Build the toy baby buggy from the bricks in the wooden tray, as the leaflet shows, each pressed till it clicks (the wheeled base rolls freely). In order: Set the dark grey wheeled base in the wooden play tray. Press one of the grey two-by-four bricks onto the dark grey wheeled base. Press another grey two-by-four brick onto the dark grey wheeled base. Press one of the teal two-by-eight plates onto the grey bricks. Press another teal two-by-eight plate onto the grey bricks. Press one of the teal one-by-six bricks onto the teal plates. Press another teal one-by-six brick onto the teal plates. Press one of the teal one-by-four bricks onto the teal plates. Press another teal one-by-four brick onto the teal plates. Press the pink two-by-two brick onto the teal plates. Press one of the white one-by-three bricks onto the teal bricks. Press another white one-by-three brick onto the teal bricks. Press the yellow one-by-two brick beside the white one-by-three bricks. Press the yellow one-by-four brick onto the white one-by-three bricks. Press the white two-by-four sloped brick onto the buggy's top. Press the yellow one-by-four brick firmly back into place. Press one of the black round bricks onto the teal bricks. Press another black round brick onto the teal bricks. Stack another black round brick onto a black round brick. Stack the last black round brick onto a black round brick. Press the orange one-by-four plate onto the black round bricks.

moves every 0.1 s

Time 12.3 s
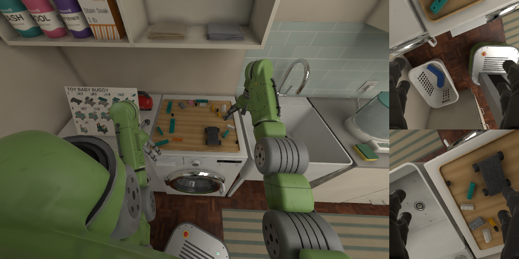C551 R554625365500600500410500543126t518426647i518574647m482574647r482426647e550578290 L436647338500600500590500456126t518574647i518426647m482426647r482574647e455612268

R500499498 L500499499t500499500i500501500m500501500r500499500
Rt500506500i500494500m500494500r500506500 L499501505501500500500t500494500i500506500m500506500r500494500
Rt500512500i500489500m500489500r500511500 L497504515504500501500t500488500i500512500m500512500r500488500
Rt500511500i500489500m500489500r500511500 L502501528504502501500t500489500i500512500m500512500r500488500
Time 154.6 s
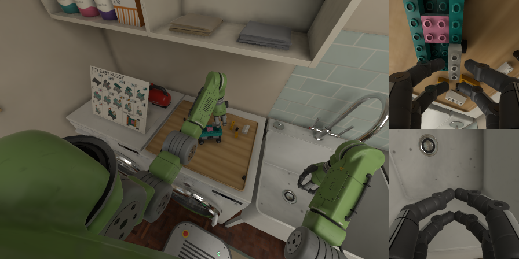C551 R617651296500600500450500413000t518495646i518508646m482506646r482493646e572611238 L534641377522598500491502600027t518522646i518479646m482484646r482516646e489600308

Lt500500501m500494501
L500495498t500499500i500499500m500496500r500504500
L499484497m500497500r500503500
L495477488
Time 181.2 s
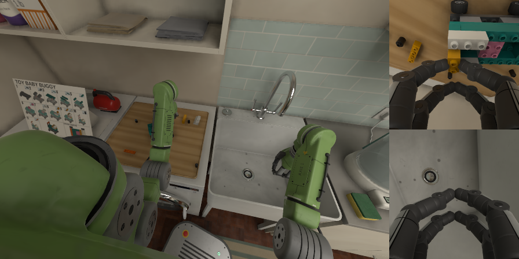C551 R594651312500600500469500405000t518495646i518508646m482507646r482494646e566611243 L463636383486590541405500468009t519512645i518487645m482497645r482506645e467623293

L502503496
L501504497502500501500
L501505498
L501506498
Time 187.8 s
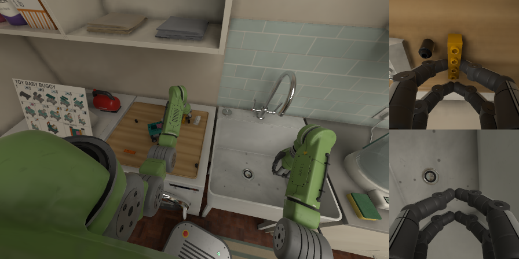C551 R594651312500600500469500405000t518495646i518508646m482507646r482494646e566611243 L484659408508592538402500520009t518512646i518487645m482496646r482505645e471620308

L499489497m500537472
L497476495
L489464488499495500500
L481459479498489501500
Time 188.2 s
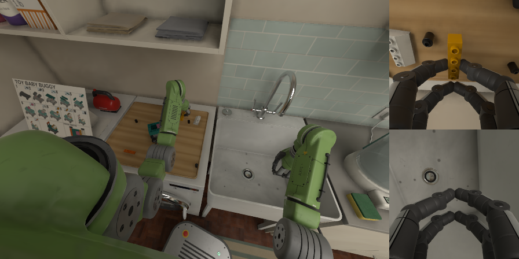C551 R594651312500600500469500405000t518495646i518508646m482507646r482494646e566610243 L481648405506592538401500515009t518512646i518487645m482496646r482505645e470619308

L474458473498484501500
L469460468498482501500
L466463466499480501500
Ri500496499 L465466465499479501500
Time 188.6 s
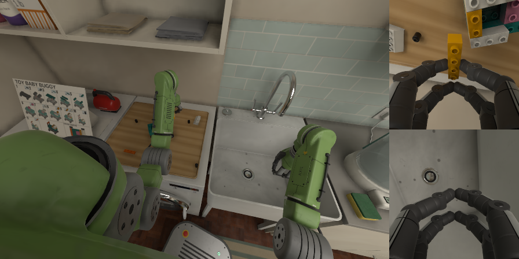C551 R594651312500600500469500405000t518495646i518508646m482507646r482494646e566611243 L467632393496593538401500489009t518512646i518487645m482496646r482505645e468617304

L465472465499479502500
L468480467500480502500
Ri500496498 L479499476500487501500e490502489
L490516487499494501500e492508492
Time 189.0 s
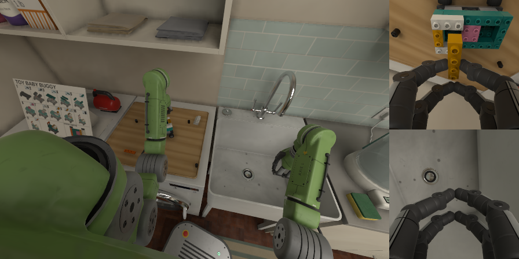C551 R594651312500600500469500405000t518495646i518508646m482507646r482494646e566611243 L456627382487592536405499468009t518512646i518487645m482496646r482505645e465615297

L496519495
L499514498
hold
L501502497
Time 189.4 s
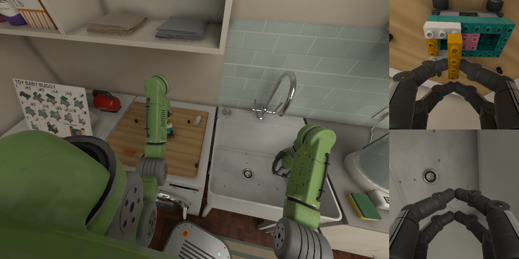C551 R594651312500600500469500405000t518495646i518508646m482507646r482494646e566611243 L455632382486593535406498467009t518512646i518487645m482496646r482505645e464618295

hold
hold
hold
L501500499
L501502499
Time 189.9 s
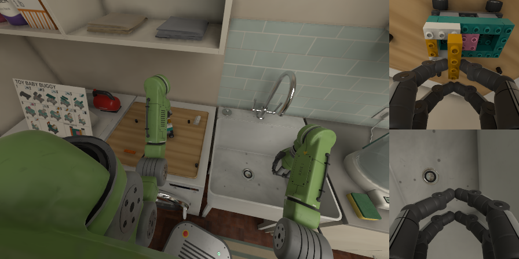C551 R594651312500600500469500405000t518495646i518508646m482507646r482494646e566611243 L455632382486593535406498467009t518512646i518487645m482496646r482505645e464618295

L501504499
L501505498
L501506498
L501505498
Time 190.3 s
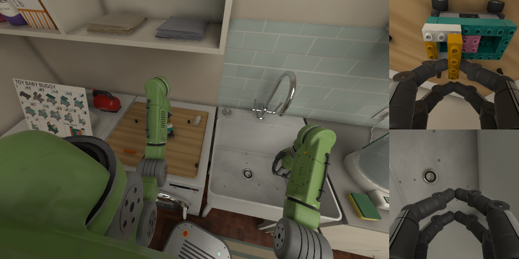C551 R594651312500600500469500405000t518495646i518508646m482507646r482494646e566611243 L455634382485593535406498467009t518512646i518487645m482496646r482505645e464620294

hold
hold
Ri500497499 L501503498
L501506498
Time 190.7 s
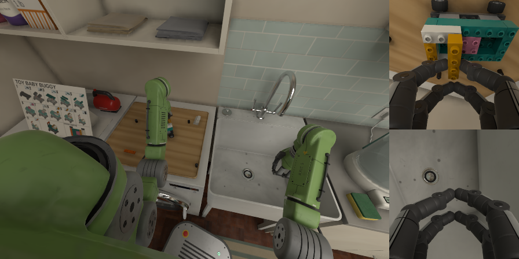C551 R594651312500600500469500405000t518495646i518508646m482507646r482494646e566611243 L455635382486592535406498467009t518512646i518487645m482496646r482505645e464620294

L501508498
L500508498
hold
L501507499
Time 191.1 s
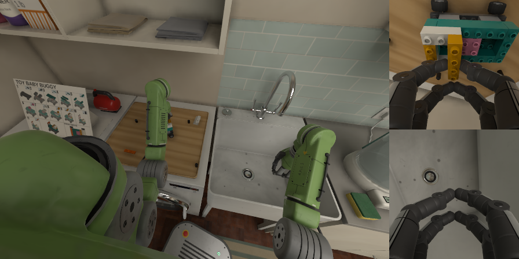C551 R594651312500600500469500405000t518495646i518508646m482507646r482494646e566611244 L455636382485592536406498467009t518511645i518487645m482496646r482505645e464621295

hold
hold
hold
hold
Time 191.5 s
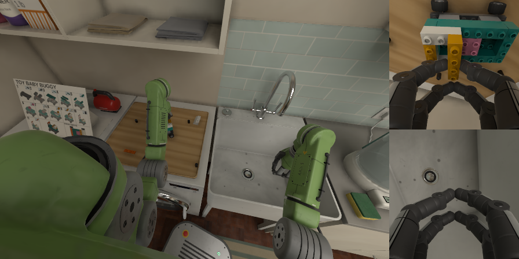C551 R594651312500600500469500405000t518495646i518508646m482507646r482494646e566611244 L455636382486592535406498467009t518511645i518487645m482496646r482505645e464621295

L500503498
L501500498t500480489i500531483m500530480r500471481
L501500499t500493497i500512496m500511495r500489495
Lt500501500i500500501m500499500r500501500
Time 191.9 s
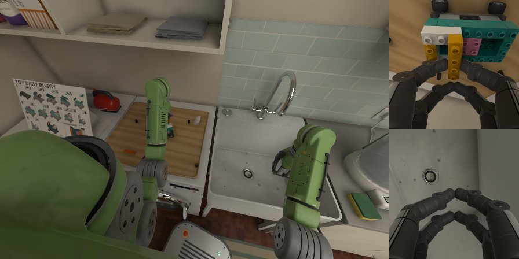C551 R594651312500600500469500405000t518495646i518508646m482507646r482494646e566610243 L455635382486593535406498467011t518513646i518487646m482495646r482506646e464620294

Li500499500
Lt500501500i500498500m500499500r500501500
Lt500501499i500498499m500499499r500501499
Lt500505500i500495500m500494500r500506500
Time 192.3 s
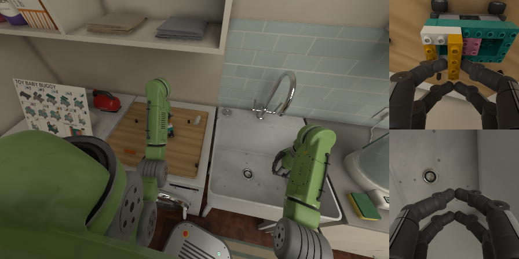C551 R594651312500600500469500405000t518495646i518508646m482507646r482494646e566611243 L455636382486593535406498467015t518515645i518484646m482493646r482508646e464620294

Lt500508500i500492500m500488500r500511500
Lt500506501i500494501m500488501r500511501
Lt500502501i500498501
L501497498t500502500i500498500m500493500r500507500
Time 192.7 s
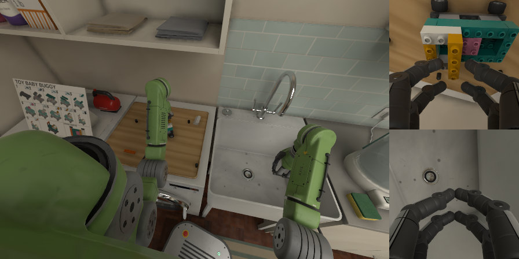C551 R594651312500600500469500405000t518495646i518508646m482507646r482494646e566611243 L455636382486593535406498467028t518521646i518477647m482481647r482518646e464620294

L501487498t500507500i500493500m500490500r500510500
L503477499500499500500t500513500i500488500m500486500r500514500
L517476505499491499500t500516500i500484500m500483500r500517500
L533485513498482498500t500517500i500482500m500482500r500519500
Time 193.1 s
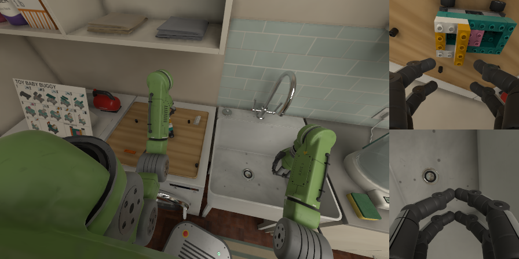C551 R595651312500600500469500405000t518495646i518508646m482507646r482494646e566611243 L459628384484593533409499459056t518536646i518465647m482465647r482535646e466615298

L547502520498474499500t500512500m500486500
L554517523499470499500t500507500
R501501499 L556526523500469500500
L555530523501469500500
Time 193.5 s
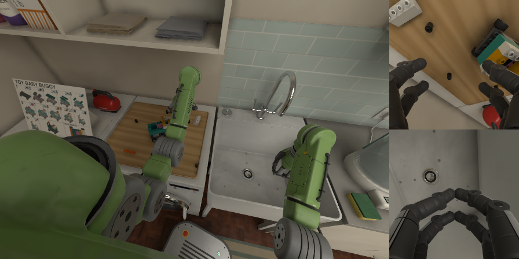C551 R594651312500600500469500405000t518495646i518508646m482507646r482494646e566610243 L480635393472594521434497425075t518546646i518454647m482454647r482545646e478610310

L552531522502470501500
L549530520503472501500
Ri500496498 L540525515504477501500
L529519511503483501500
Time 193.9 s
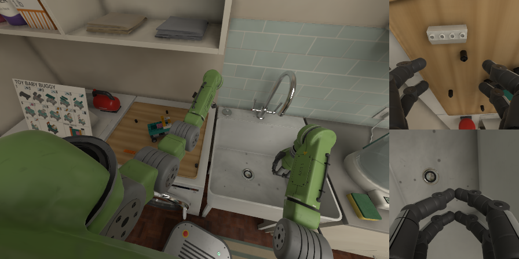C551 R594651312500600500469500405000t518495646i518508646m482507646r482494646e565610242 L498646401463592512467498406076t518546646i518454647m482454647r482546646e492601321

L516511505502491500500
hold
hold
hold
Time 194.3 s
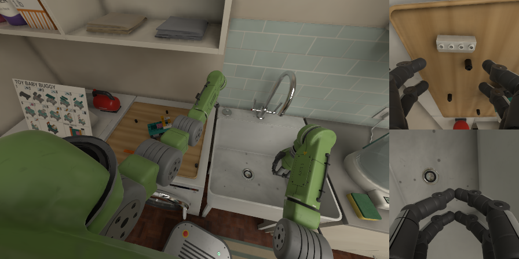C551 R594651312500600500469500405000t518495646i518508646m482507646r482494646e566610243 L501648402463592511471500404076t518546646i518454647m482454647r482546646e495597324

L499509497501501500500
L499517497
L499522497
L500520498
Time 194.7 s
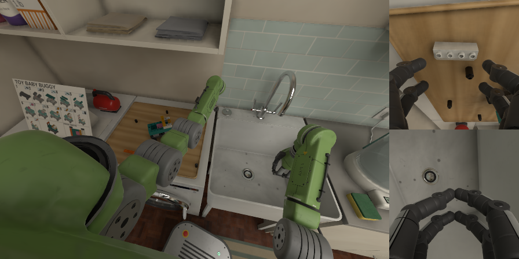C551 R594651312500600500469500405000t518495646i518508646m482507646r482494646e565610243 L501655402462592511471500404076t518546646i518454647m482454647r482546646e494599323

L500516497
L500510497
Ri500497499
L500501497
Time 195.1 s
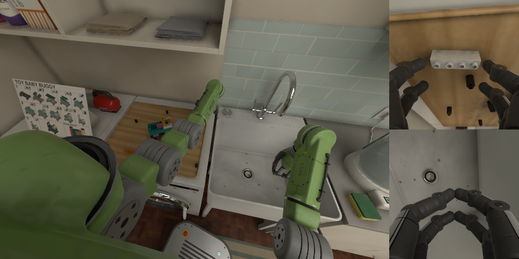C551 R594651312500600500469500405000t518495646i518508646m482507646r482494646e566610243 L501659402463592512471500404076t518546646i518454647m482454647r482546646e494600323

hold
Lt500497500i500503500m500503500r500497500
Lt500495500i500505500m500505500r500495500
Lt500495500i500505500r500495500
Lt500495500i500505500m500505500r500495500
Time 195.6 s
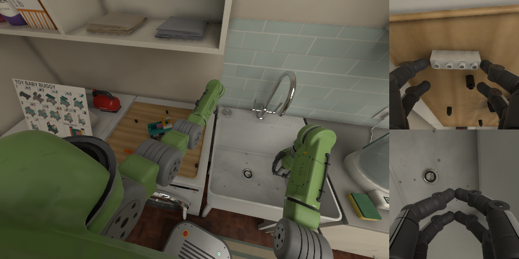C551 R594651312500600500469500405000t518495646i518508646m482507646r482494646e566610243 L501659402463592512471500404068t518541646i518458647m482458647r482542646e494601323

Lt500495500i500505500m500505500r500495500
Lt500495500i500505500m500505500r500495500
Lt500499500i500505500m500505500r500495500
Lt500501500i500499500m500505500r500495500
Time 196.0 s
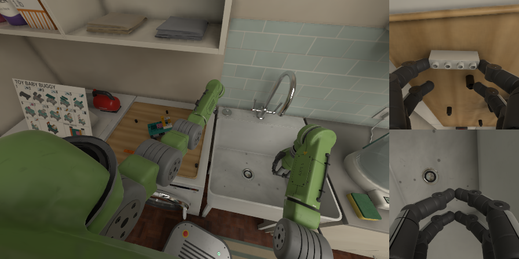C551 R594651312500600500469500405000t518495646i518508646m482507646r482494646e566610243 L501659402463592512471500404061t518538647i518461647m482463647r482536646e494601323

Li500499500m500505500r500495500
Lm500505500r500495500
Lm500505500r500495500
Lm500505500r500495500
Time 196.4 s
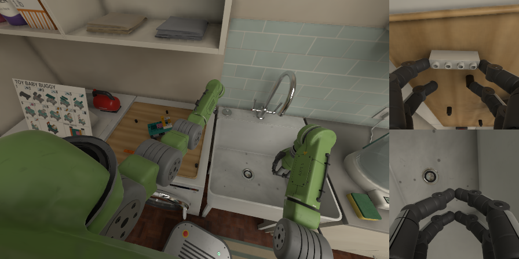C551 R594651312500600500469500405000t518495646i518508646m482507646r482494646e566610243 L501659402463592512471500404063t518539647i518460647m482469647r482531646e494601323

Lm500505500r500495500
Lm500505500r500495500
Lm500506500r500495500
Lm500505500r500495500
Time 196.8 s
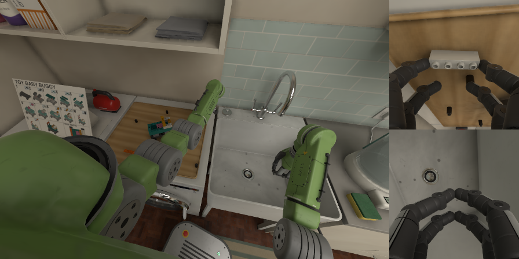C551 R594651312500600500469500405000t518495646i518508646m482507646r482494646e566610243 L501659402463592512471500404063t518539647i518460647m482475647r482525646e494601323

Lm500505500r500495500
Lm500505500r500495500
Lm500505500r500495500
Lm500506500r500495500
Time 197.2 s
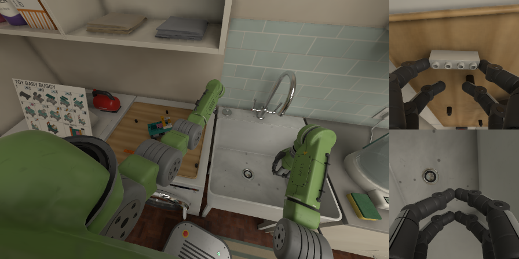C551 R594651312500600500469500405000t518495646i518508646m482507646r482494646e566610243 L501659402463592512471500404063t518539647i518460647m482481647r482519646e494601323

Ri500496498 Lm500506500r500495500
Lm500506500r500495500
Lm500506500r500495500
Lm500506500r500495500
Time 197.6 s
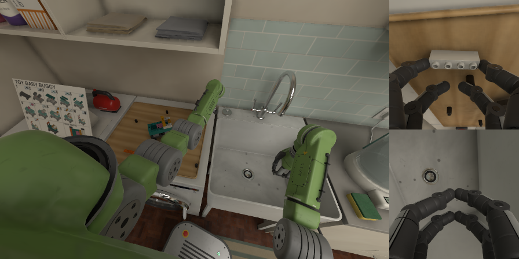C551 R594651312500600500469500405000t518495646i518508646m482507646r482494646e566610243 L501659402463592512471500404063t518539647i518460647m482488647r482513647e494601323

Lm500506500r500495500
Lm500506500r500495500
Lm500505500r500495500
Lr500495500
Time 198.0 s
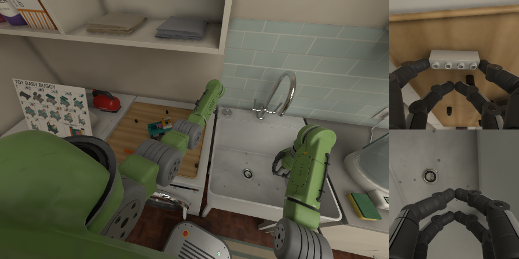C551 R594651312500600500469500405000t518495646i518508646m482507646r482494646e566610243 L501659402463592512471500404063t518539647i518460647m482494647r482508647e494601323

Lt500493499i500510499m500510495r500491496
Lt500480496i500528494m500525485r500476486
Lt500469491i500543485m500538472r500464474
Lt500467490i500545483m500539470r500462472
Lt500467489i500546482m500540469r500462471
Lm500539470r500462472
hold
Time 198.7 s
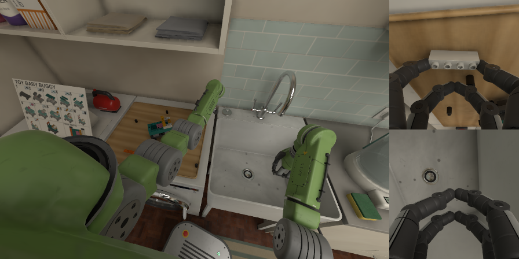C551 R594651312500600500469500405000t518495646i518508646m482507646r482494646e566610243 L501659402463592512471500404057t518536646i518463646m482496646r482506646e494601323

hold
hold
hold
Ri500497499
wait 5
L499499497
hold
hold
hold
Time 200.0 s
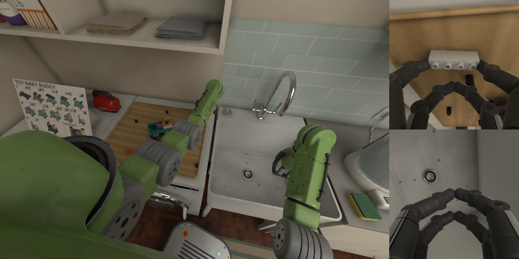C551 R594651312500600500469500405000t518495646i518508646m482507646r482494646e566610243 L501659402463592512471500404057t518536646i518463646m482496646r482506646e494601323

L500487497
L499475496500501500500
L496467492498507498500
L490467485494515497500
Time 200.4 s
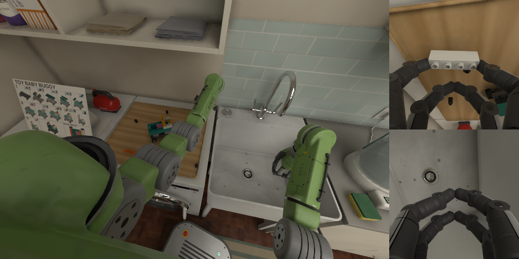C551 R594651312500600500469500405000t518495646i518508646m482507646r482494646e565610242 L499649400465593512464499407057t518536646i518463646m482496646r482506646e493602322

L482472477491527495500
Ri500496499 L477480471489537494500
L474486468489542493500
L474486468490543493500
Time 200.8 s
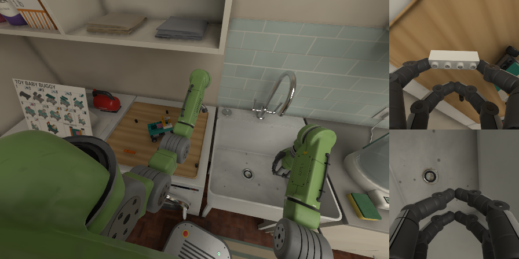C551 R594651312500600500469500405000t518495646i518508646m482507646r482494646e566610243 L490640390481597514422494438057t518536646i518463646m482496646r482506646e484609313

L475486471492544494500
Ri500496498 L476486474494544494500
L477487478496544493500
L477487482498544493500
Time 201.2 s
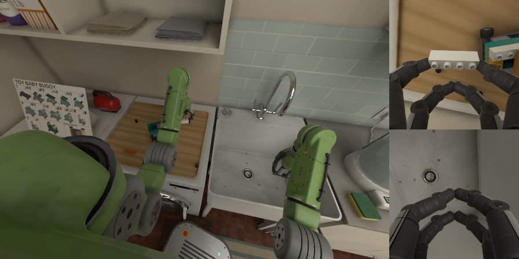C551 R594651312500600500469500405000t518495646i518508646m482507646r482494646e566610243 L481635380500599514400501496057t518536646i518463646m482496646r482506646e473609304

L477487488501545493500
L479486492503544493500
L480487496505544493500
L482487499507543493500
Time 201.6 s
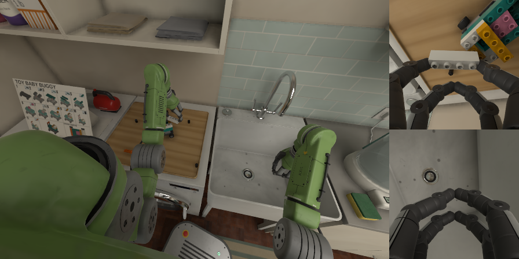C551 R594651312500600500469500405000t518495646i518508646m482507646r482494646e566610243 L473629378519597513418509557057t518536646i518463646m482496646r482506646e464604300

L484490501510543493500
L486492501512541493500
L486496501511534494500
Ri500497499 L487499501509526496500
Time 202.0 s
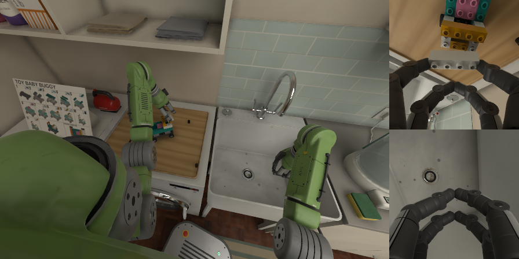C551 R594651312500600500469500405000t518495646i518508646m482507646r482494646e566610243 L467626379534593513456504590057t518536646i518463646m482496646r482506646e458601300

L491503500506514498500
L496507499
L500507498500501500500
hold
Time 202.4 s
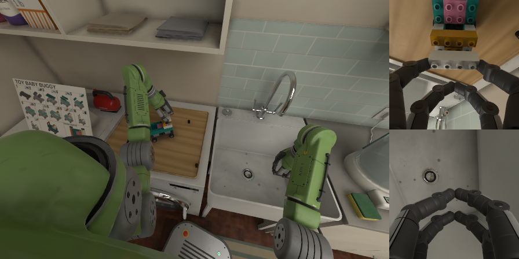C551 R594651312500600500469500405000t518495646i518508646m482507646r482494646e566610243 L465628380538592512468500595057t518536646i518463646m482496646r482506646e456602301

hold
hold
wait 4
L502506498
L503512497
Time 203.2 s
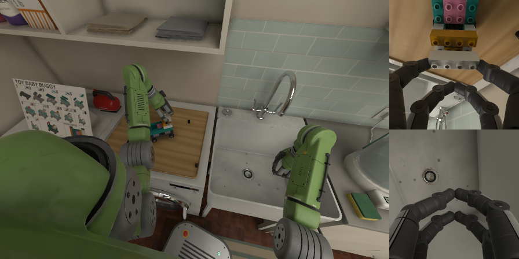C551 R594651312500600500469500405000t518495646i518508646m482507646r482494646e566611243 L465629380538592512468500595057t518536646i518463646m482496646r482506646e456602301

L502514497
L501510498
L500506498
L500503497
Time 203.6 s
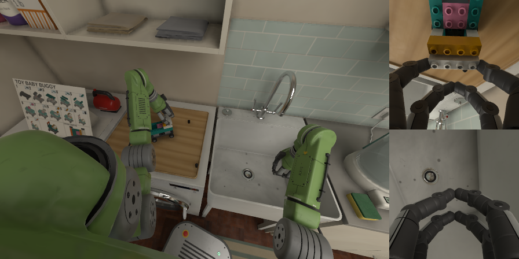C551 R594651312500600500469500405000t518495646i518508646m482507646r482494646e566610243 L465633380538592512468501595057t518536646i518463646m482496646r482506646e456605300

L500503497
L500504498
L501504498
L501502498
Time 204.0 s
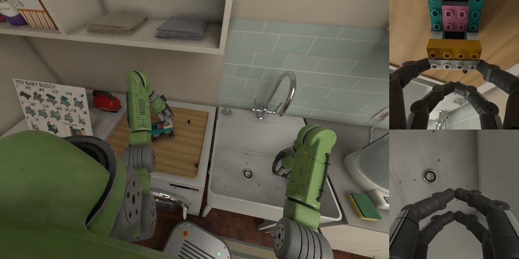C551 R594651312500600500469500405000t518495646i518508646m482507646r482494646e566610243 L465634380538592512468500595057t518535646i518463646m482496646r482506646e456606300

hold
hold
L501504498
L501507498
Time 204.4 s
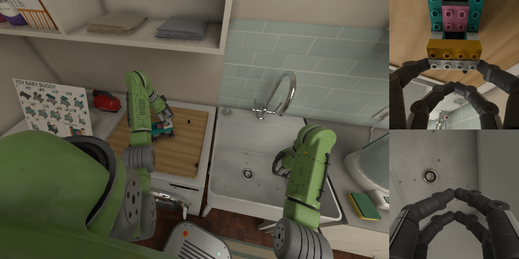C551 R594651312500600500469500405000t518495646i518508646m482507646r482494646e566611243 L465634380538592513468500595057t518535646i518463646m482496646r482506646e456606300

L501509498
L501511498
L501513498
L501514498
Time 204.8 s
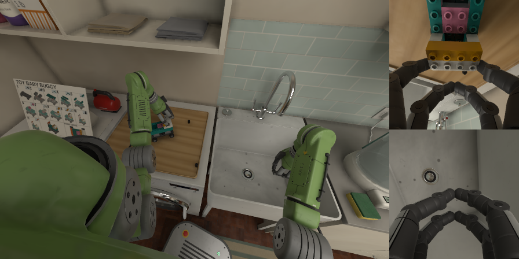C551 R594651312500600500469500405000t518495646i518508646m482507646r482494646e566611244 L465635381537592513468500595057t518535646i518463646m482496646r482506646e456607301

hold
L501513498
hold
L501513498
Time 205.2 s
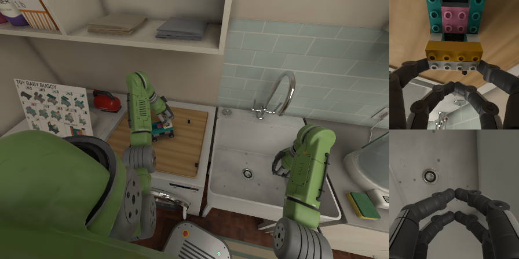C551 R594651313500600500469500405000t518495646i518508646m482507646r482494646e566611244 L465636381537592513468500595057t518535646i518463646m482496646r482506646e456607301

hold
L501510498
L501506498
L501503498
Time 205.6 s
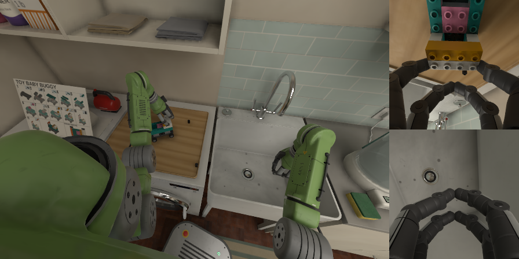C551 R594651312500600500469500405000t518495646i518508646m482507646r482494646e566611244 L465635381537592513468500595057t518535646i518463646m482496646r482506646e456607301

L501500498t501476493i500536489m500531479r500469480
Lt500492499i500513499m500512495r500489495
Lt500501500i500500501m500499500r500501500
Lt500501500i500499500
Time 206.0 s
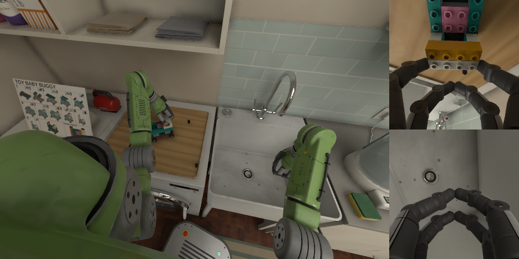C551 R594651312500600500469500405000t518495646i518508646m482507646r482494646e566610243 L465635380537592512468501595061t518537646i518461647m482495647r482508646e456606300

Lt500502500m500499500r500501500
Lt500502500i500499500m500499500r500501500
Lt500505500i500496500m500494500r500506500
Lt500511501i500489500m500482500r500518500
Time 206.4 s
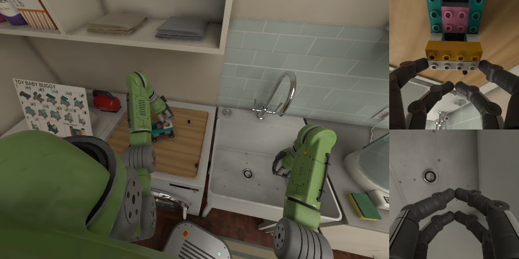C551 R594651312500600500469500405000t518495646i518508646m482507646r482494646e566610243 L465635380538592512468501595067t518541646i518458646m482491647r482511646e456606300

Lt500515501i500485500m500472500r500528500
Lt500510500i500490500m500471500r500530500
Lt500503500i500497500m500477500
Lt501498500i500502500m500486499
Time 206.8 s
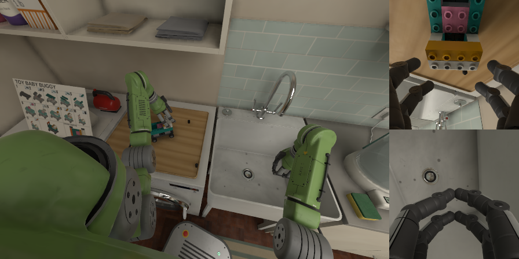C551 R594651312500600500469500405000t518495646i518508646m482507646r482494646e566610243 L465635380538592512468501595090t518552647i518447647m482460647r482541647e456606300

Lt501496500i500504500
Lt500495500i500504500r500502500
L500500497t500495500i500505500m500499500
L497500496t500496500i500505500
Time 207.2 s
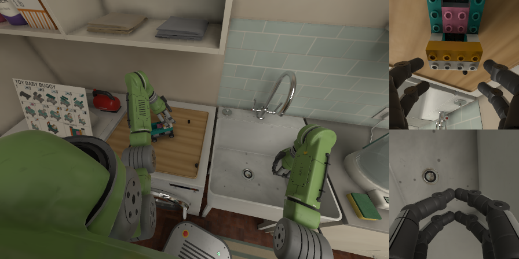C551 R594651312500600500469500405000t518495646i518508646m482507646r482494646e566610243 L465635380538592512468501595079t518547647i518452647m482455646r482544647e456606299

L493500495t500497500i500505500
L490500494500500501500
L490500494
L494500496
